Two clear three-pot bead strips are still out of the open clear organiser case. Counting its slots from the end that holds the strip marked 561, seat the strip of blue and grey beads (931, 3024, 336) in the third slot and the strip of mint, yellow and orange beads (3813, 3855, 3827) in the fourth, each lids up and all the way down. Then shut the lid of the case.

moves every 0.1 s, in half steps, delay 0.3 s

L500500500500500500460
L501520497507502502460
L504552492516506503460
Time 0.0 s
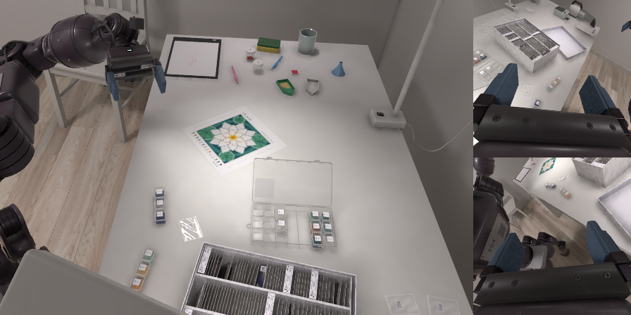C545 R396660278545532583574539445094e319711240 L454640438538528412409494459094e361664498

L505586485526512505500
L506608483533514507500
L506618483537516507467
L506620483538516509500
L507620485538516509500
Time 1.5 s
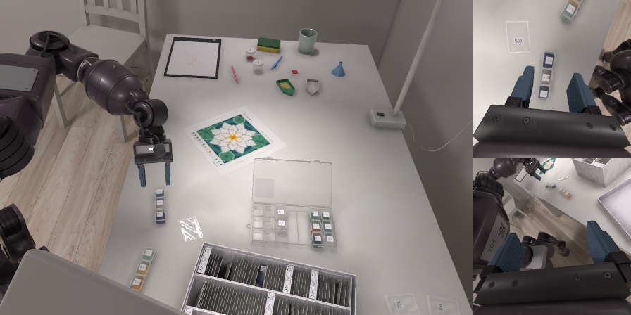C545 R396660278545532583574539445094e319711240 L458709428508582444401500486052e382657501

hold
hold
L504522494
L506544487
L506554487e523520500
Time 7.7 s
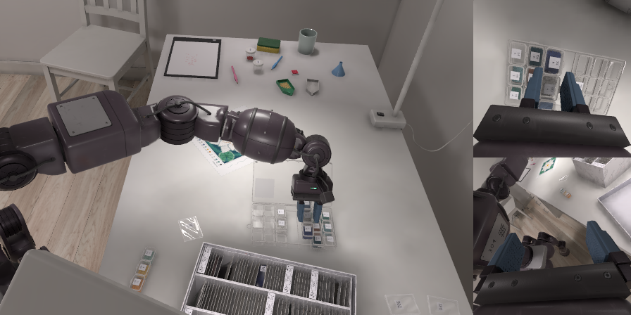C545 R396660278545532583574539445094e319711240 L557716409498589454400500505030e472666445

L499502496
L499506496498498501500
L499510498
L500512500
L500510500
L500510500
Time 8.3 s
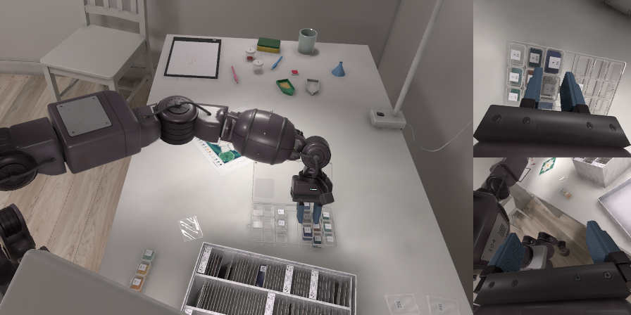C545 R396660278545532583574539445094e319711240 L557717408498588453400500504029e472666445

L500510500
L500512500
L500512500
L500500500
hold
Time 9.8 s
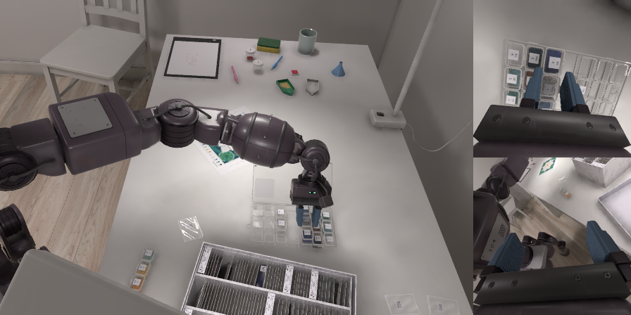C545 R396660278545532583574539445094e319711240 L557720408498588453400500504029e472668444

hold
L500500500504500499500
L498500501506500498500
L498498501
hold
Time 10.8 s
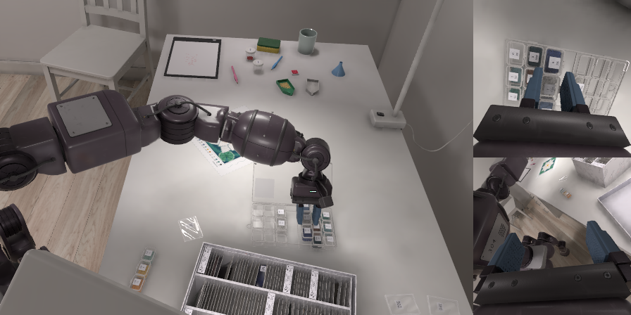C545 R396660278545532583574539445094e319711240 L556718408498590457400500505029e472666445

L500502500
L500506500
L500510500
L500512500
L501512502
L501512502
L500510500
L500510500
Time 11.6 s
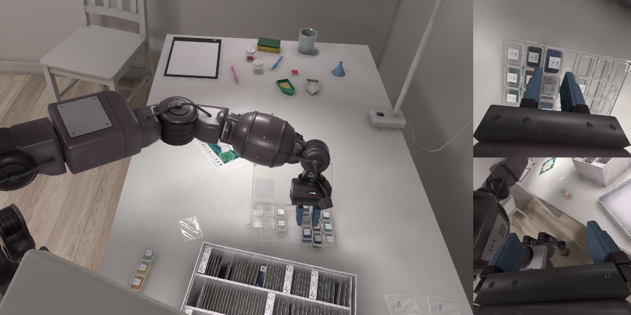C545 R396660278545532583574539445094e319711240 L556720408498590457400500505029e472667445

L500510500
L500512500
L500512500
L500512500
L500510500
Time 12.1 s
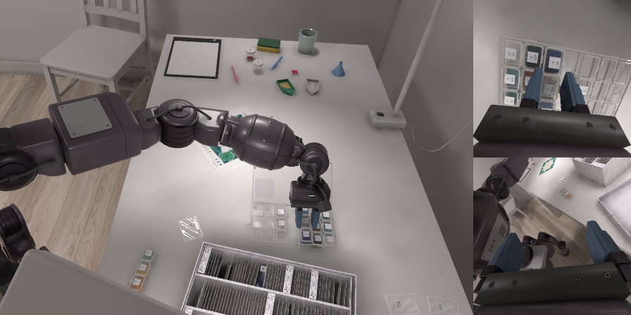C545 R396660278545532583574539445094e319711240 L556722409498590457400500505029e472669444

hold
hold
L500498500501500502500
hold
hold
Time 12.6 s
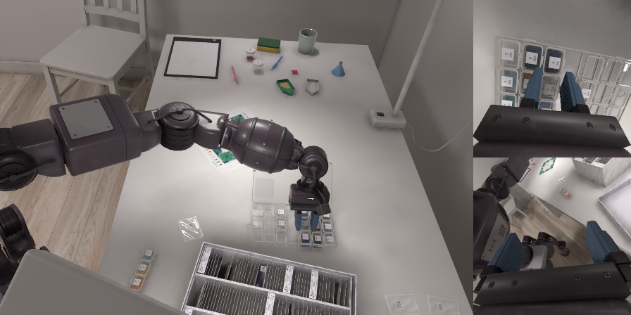C545 R396660278545532583574539445094e319711240 L557725408498590457400500505029e473670444

hold
hold
hold
hold
hold
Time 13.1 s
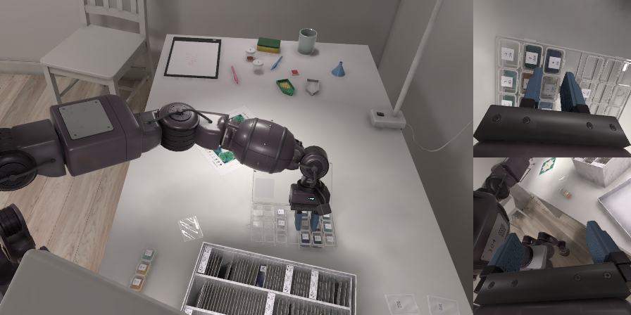C545 R396660278545532583574539445094e319711240 L557725408498590457400499505030e473670443

hold
hold
hold
L502498499499498498500
hold
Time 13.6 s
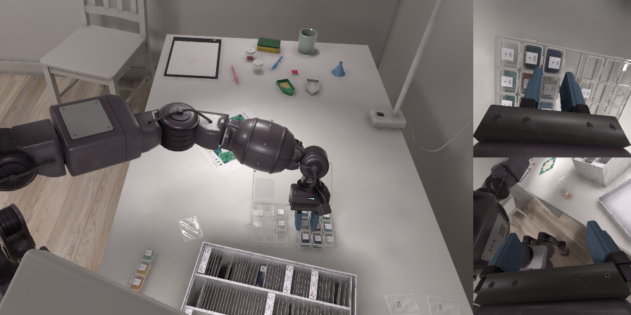C545 R396660278545532583574539445094e319711240 L557725408498590457400499505029e473670443

hold
hold
hold
hold
hold
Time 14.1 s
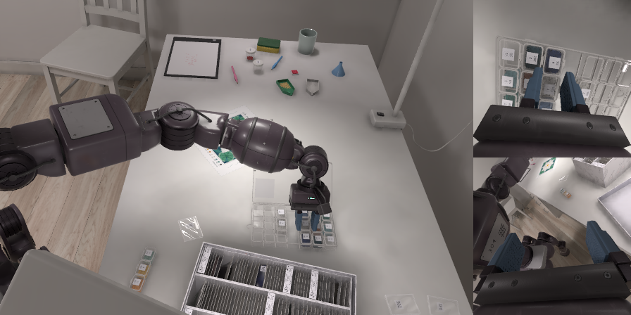C545 R396660278545532583574539445094e319711240 L557724408499590457400500504030e473670444

hold
hold
L500500500500500500510
L500500500500500500508
hold
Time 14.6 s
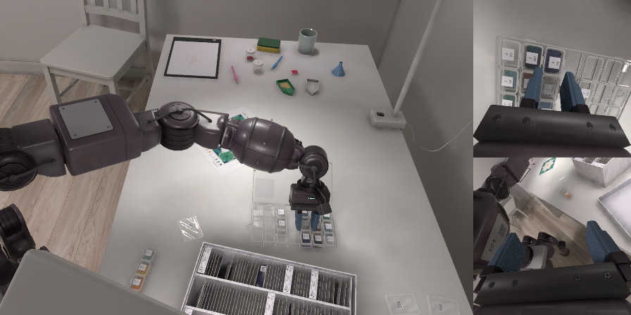C545 R396660278545532583574539445094e319711240 L557724408499590457400500504029e473670444

hold
hold
hold
hold
hold
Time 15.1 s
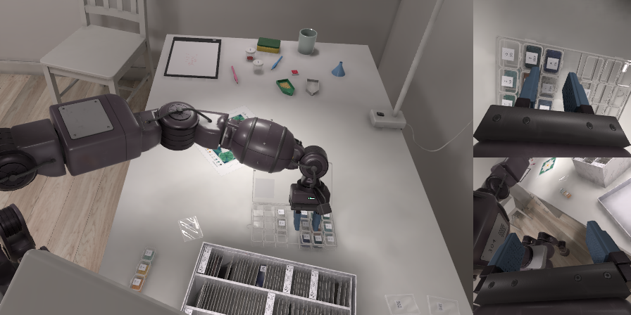C545 R396660278545532583574539445094e319711240 L557724408499590457400500504037e473670444

hold
hold
hold
hold
hold
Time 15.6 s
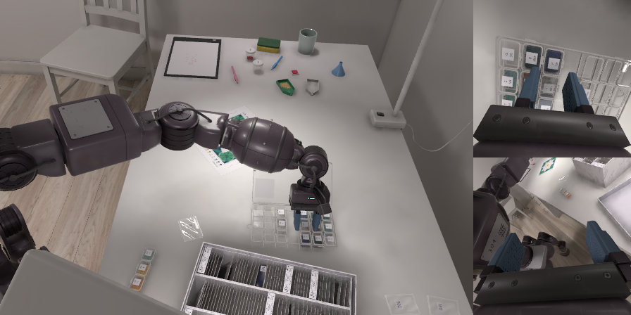C545 R396660278545532583574539445094e319711240 L557724408499590457400500504037e473670444

hold
L498498501500500500515
L484484502
L468468501498502501500e482446539
L461460500
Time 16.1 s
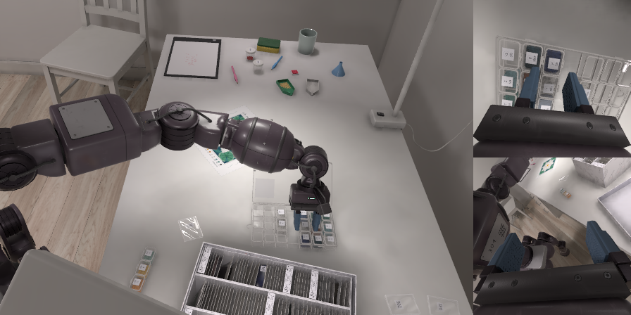C545 R396660278545532583574539445094e319711240 L557724408499590457400500504037e473670444

L465466498498502501500
L470480499
Re501500497 L471482496498502501500e484456521
Re501500497 L469480497e483470523
Re502500499 L469480497498502501500e480484527
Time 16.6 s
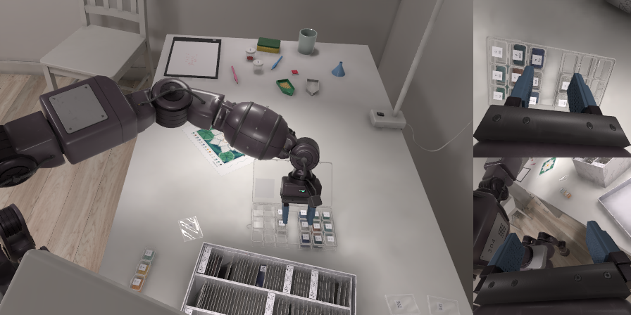C545 R396660278545532583574539445094e319711240 L549718409498590456400500505052e469658451

L471482496e478496527
Re500500500 L459480494498502501500e471514543
L441476492496504501500e460534560
Re497502499 L427478493496504501500e450538566
L415472485494504502500
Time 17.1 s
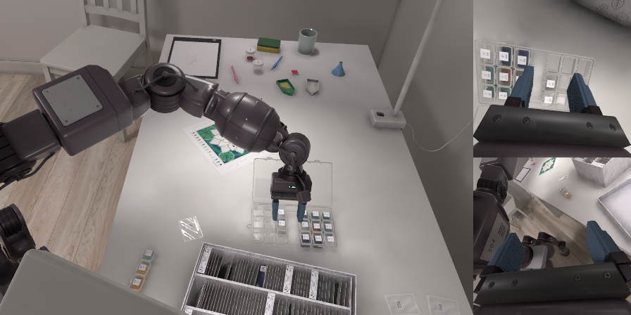C545 R396659278545532583574539445094e319711240 L542713407497589455400500506052e464652457

L396480484494506502500
L386488476494506502500
L382494472494506502500
L383496467494506502500
L383498463493508503500
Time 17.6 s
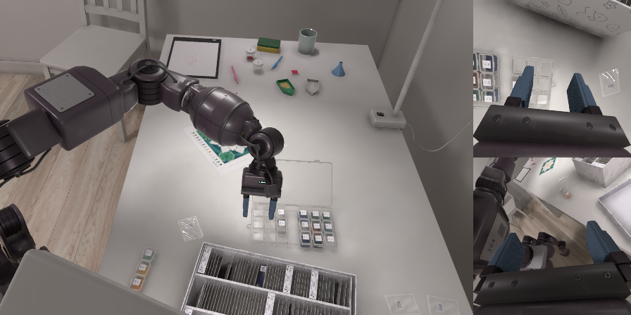C545 R396660278545532583574539445094e318710240 L521707405495588452400500510052e452658473

L386502457493508503500
L388504452493508503500
L390506447494506502500e474502516
L392510446494506502500e481496511
L394516446494506502500
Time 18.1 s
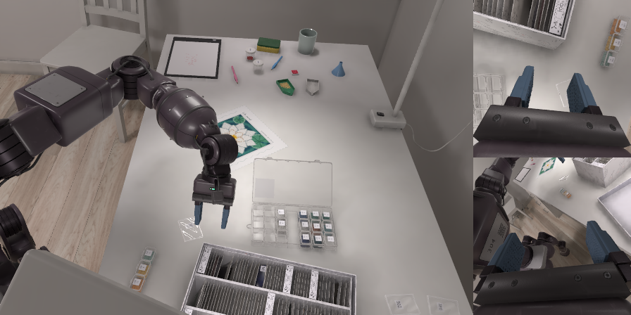C545 R396660278545532584574539445094e318710240 L492706397492586449401500515052e438663484

L399524446494506502500e498494501
L409532451e511484494
L426536455497502503500e518482491
L442532464
L453530473498502501500
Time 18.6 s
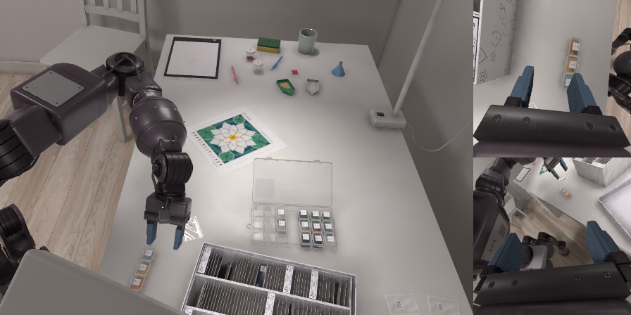C545 R396659278545532583574538445094e319711240 L466710384490583446402501520052e434663487

L468522482
hold
L497502499
hold
hold
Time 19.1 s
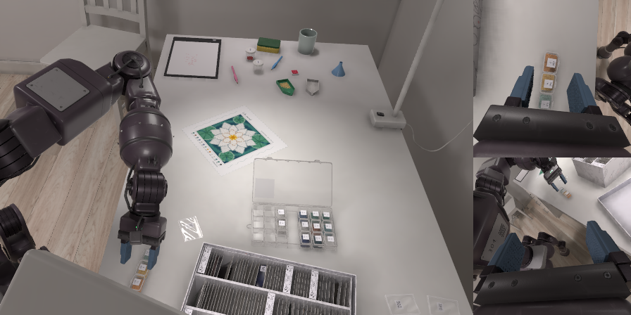C545 R396660278545532583574539445094e319711240 L454718376489583445402500521052e438660484

L502522499
L504540500
L504546500
L503536501
L500520500
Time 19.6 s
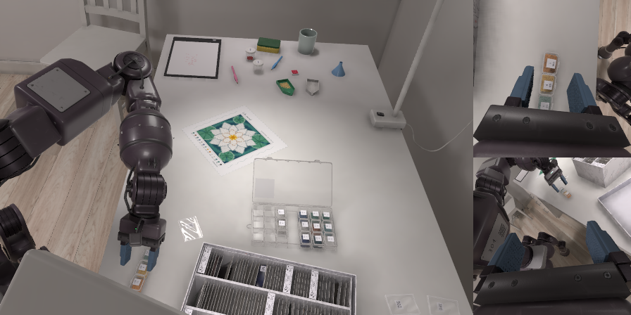C545 R396659278545532583574539445094e319711240 L454720376488583445402500521052e439661484

hold
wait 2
L500500500500498500460
L500500500500498500460
L500500500500500500460
L500500500500502500460
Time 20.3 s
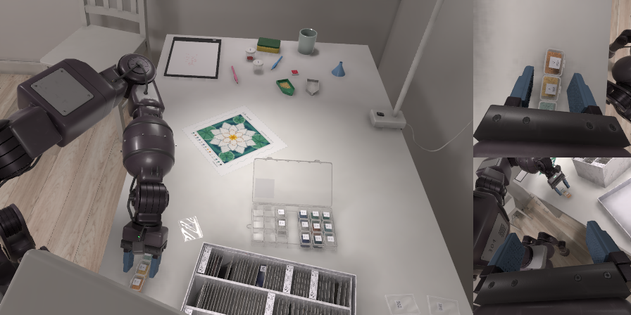C545 R396660278545532583574539445094e319711240 L455726376488583445402500521052e441661482

L500500500500500500467
hold
hold
hold
hold
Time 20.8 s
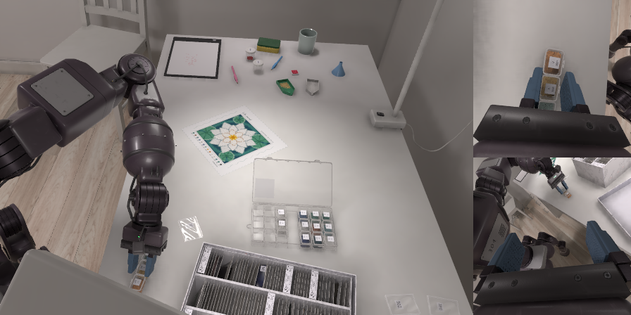C545 R396660278545532583574539445094e319711240 L455726376489583445402500521030e441662482

hold
L514472503
L529440508
L544412514500498500500e480490514
L551404517502498499500
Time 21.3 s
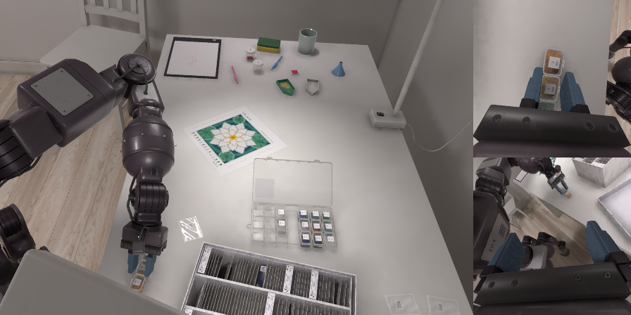C545 R396660278545532583574539445094e319711240 L455726376489583445402500520029e441662482

L568408521502496499500
L580418525503496501500
L595438531503494501500
L605456535504494499500
L613478539504494499500e522488485
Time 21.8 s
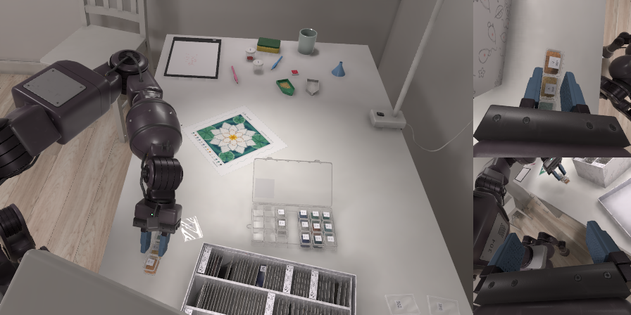C545 R396660278545532583574539445094e318710240 L465706380490583445402500519030e437660485

L615490540504494499500
L615498540506492498500
L615500540506492498500
L614504543506492498500
L616506542504494499500
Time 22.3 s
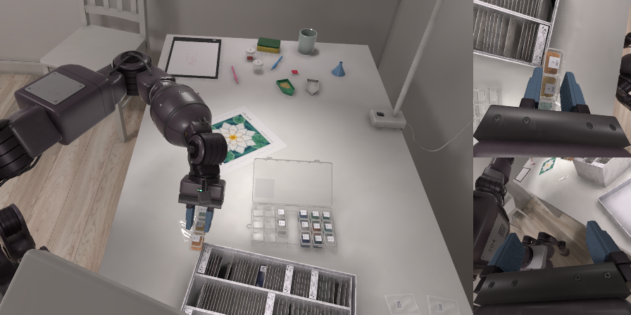C545 R396660278545532583574539445094e319711240 L491696389492584447401499514030e442659482

L616510542506494498500
L614516541506492498500e547470450
L607530539
L597542536504494499500
L577548529
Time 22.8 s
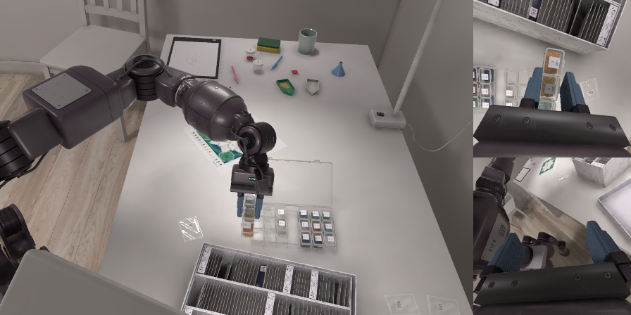C545 R396660278545532583574539445094e319711240 L520697399495586450400499509030e452656473

L558546523
L538538516503498497500
L526532512
L519528510e518480470
L519524510e518484470
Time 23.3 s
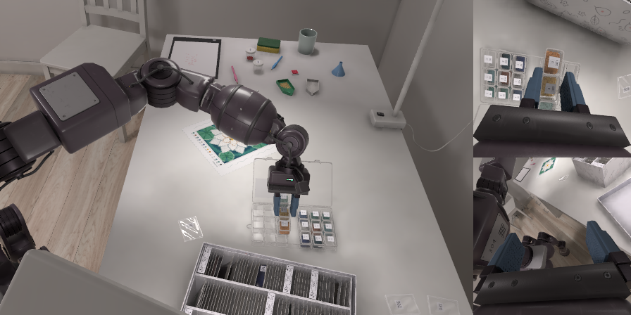C545 R396660278545532583574539445094e319711240 L541706406497587451400499505030e463650459

L519520510e516500479
L516522509
L517522506
L512518504
L507512502
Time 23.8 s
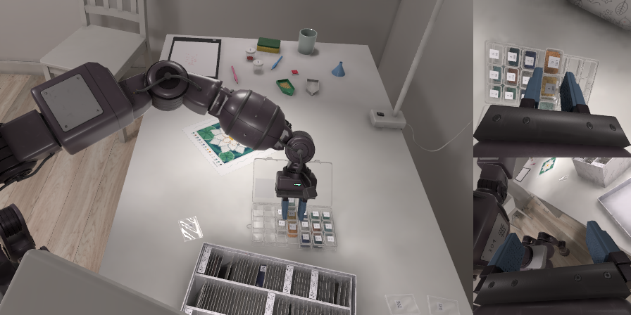C545 R396660278545532583574539445094e319711240 L546713408498587452400500504030e467647452

hold
L500500500
hold
hold
hold
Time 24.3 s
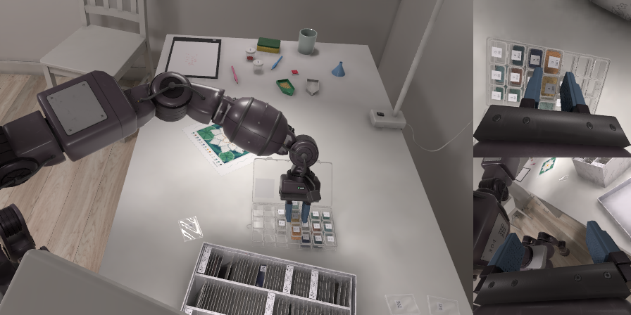C545 R396660278545532583574539445094e319711240 L549717409498587452400500504030e469654451

L500502500
L497504499
L497506499
L498508501
L500512500
L500514500
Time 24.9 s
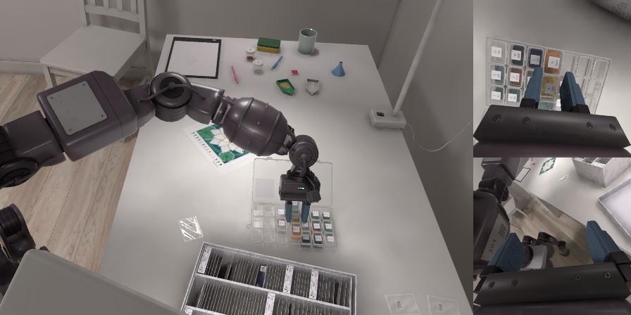C545 R396660278545532583574539445094e319711240 L549717409498587452400500504029e468654451

L500512500
L500510500
L500512500
L500512500
L500512500
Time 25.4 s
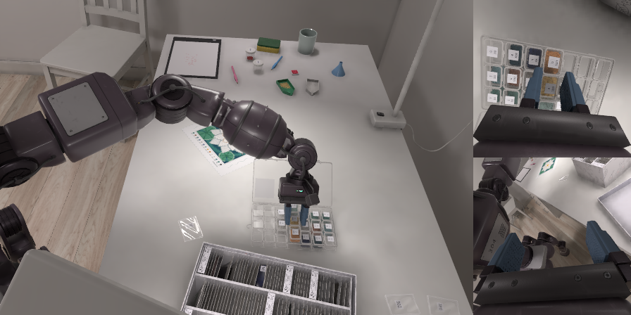C545 R396660278545532583574539445094e319711240 L549720409498588452400500504029e469656451

L500510500
L500512500
L501512502
L500508500
L500504500
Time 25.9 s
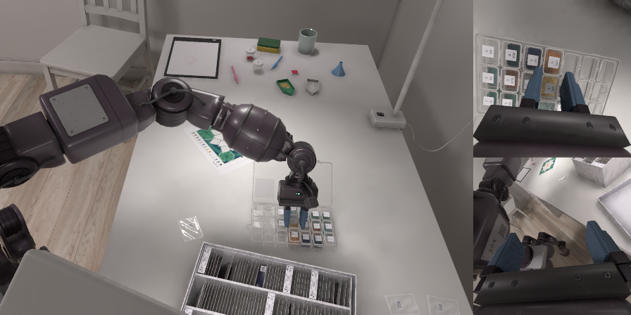C545 R396660278545532583574539445094e319711240 L549722409498587452400500504029e469658451

hold
hold
hold
hold
hold
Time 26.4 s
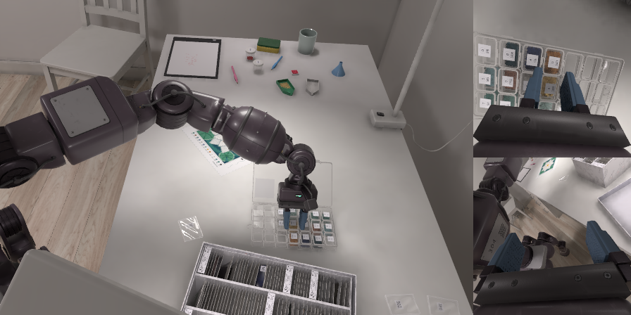C545 R396660278545532583574539445094e319711240 L549724409498588452400500504030e469660451

hold
hold
hold
hold
L500500500498502501500
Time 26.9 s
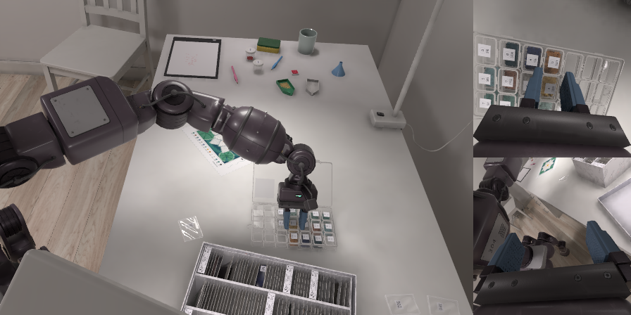C545 R396660278545532583574539445094e319711240 L549724409498587452400500504029e469660451

hold
L500500500500502500500
hold
hold
hold
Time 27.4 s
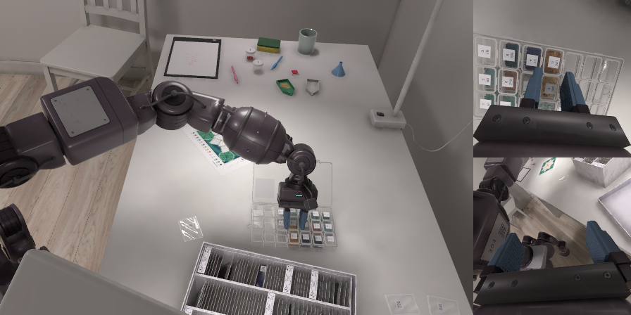C545 R396660278545532583574539445094e319711240 L549724409497587451400500505030e469660451

hold
hold
hold
hold
hold
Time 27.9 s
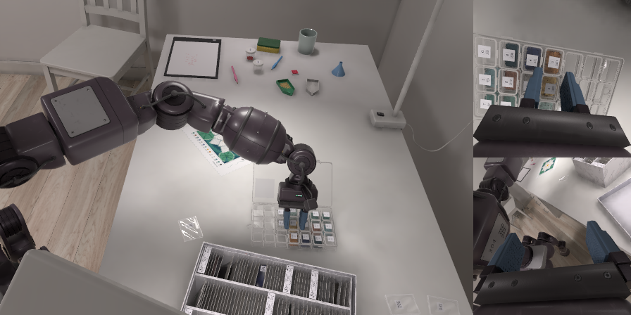C545 R396660278545532583574539445094e319711240 L549724409497587451400500506030e469660451

L500500500500500500510
L500500500500500500508
hold
hold
hold
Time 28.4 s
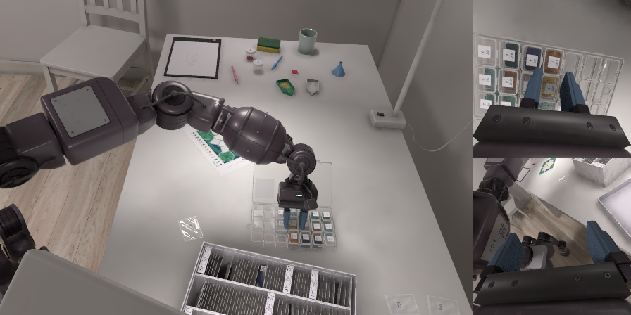C545 R396660278545532583574539445094e319711240 L549724409497587451400500506029e469660451

hold
hold
hold
hold
hold
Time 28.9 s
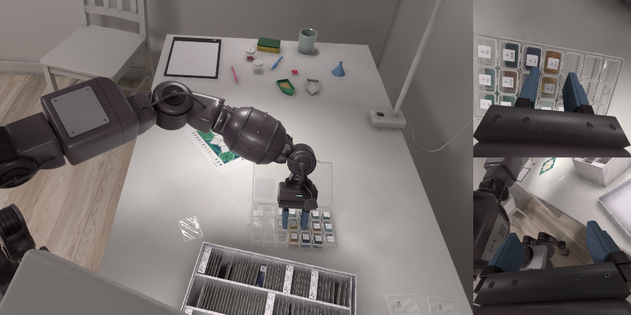C545 R396660278545532583574539445094e319711240 L549724409497587451400500506037e469660451

hold
hold
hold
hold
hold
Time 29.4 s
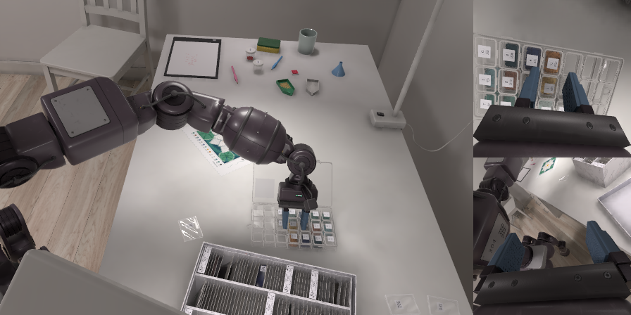C545 R396660278545532583574539445094e319711240 L549724409497587451400500506037e469660451

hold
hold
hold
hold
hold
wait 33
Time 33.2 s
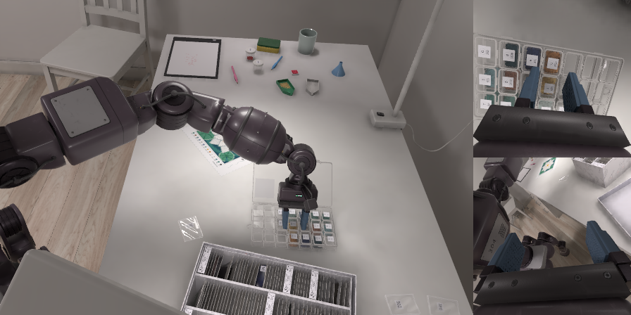C545 R396660278545532583574539445094e319711240 L549724409497587451400500506037e469660451

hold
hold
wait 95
L502474516497494499463
L503448531497488499500
L504442539497486499500
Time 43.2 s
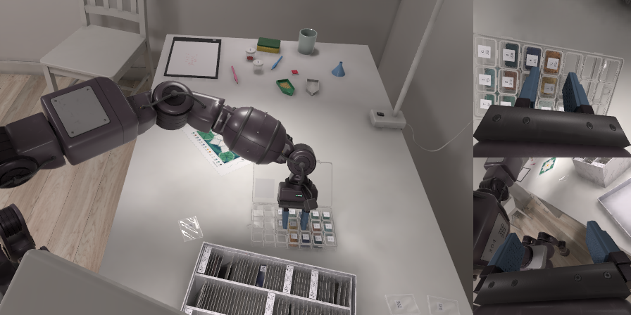C545 R396660278545532583574539445094e319711240 L549724409497587451400500506037e469660451

L503462535498488501500
L504480535498488501500
L504478533497488499500
L502474533497488499500e485498523
L505472547497484499500
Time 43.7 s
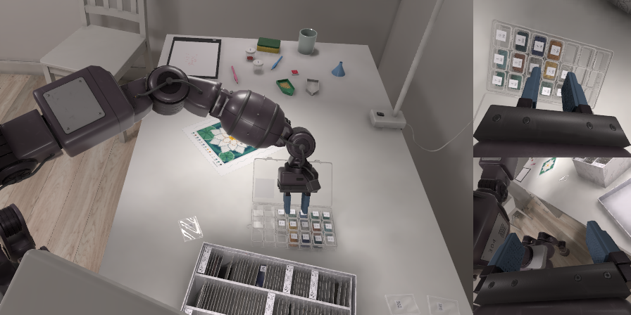C545 R395660278545532583574539445094e319711240 L549715416502586450400500497027e467650453

L506468568496478500500
L506458590496472500500
L506456602495468498500
L507464610495466498500
L502490614495470498500
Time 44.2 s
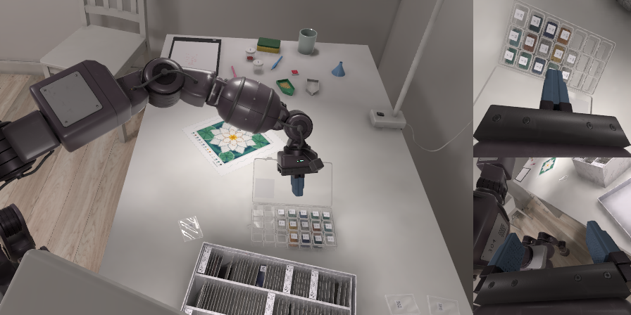C545 R396660278545532583574539445094e319711240 L551709427509585448401501484000e463649459

L500514613495476498500
L502546596497484499500
L504562569498490501500
L512562526500494500500
L513550495
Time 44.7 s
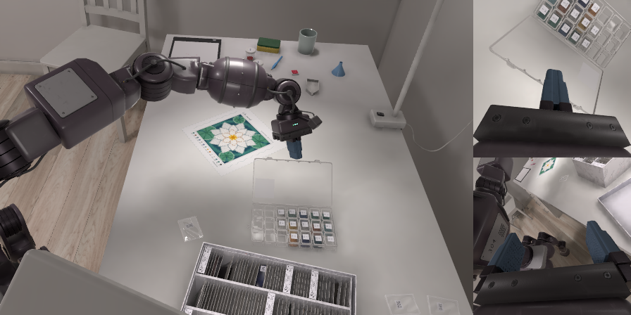C545 R396660278545532583574539445094e319711240 L552703454524582449409501459000e456652468

L511526483
L504510494
hold
hold
hold
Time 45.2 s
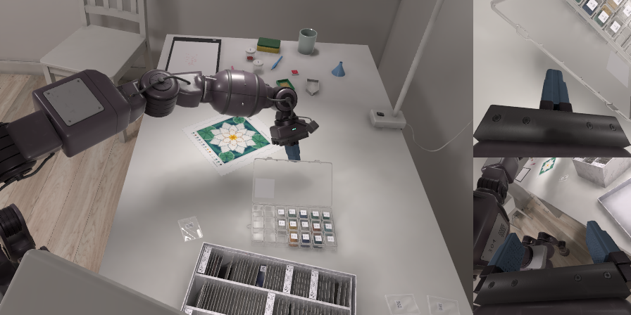C545 R396660278545532583574539445094e319711240 L554716461526582449411500454000e459662465

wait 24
L504484483
L506468464
Re500500500 L501452446e488464513
Re500500500 L493448441e481462522
L491450431498500501500
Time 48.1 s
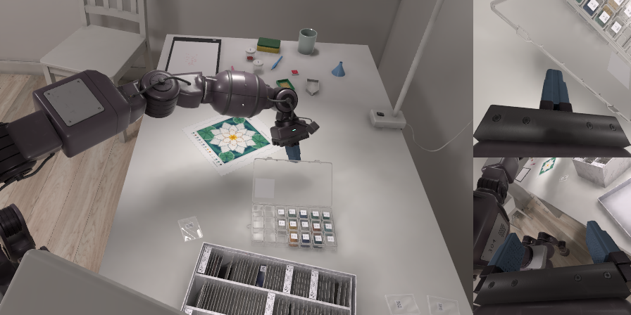C545 R396660278545532583574539445094e319711240 L554716460526582449411500454000e459662465

L491456420
L492470411
L495482408
L495498408
L495512408
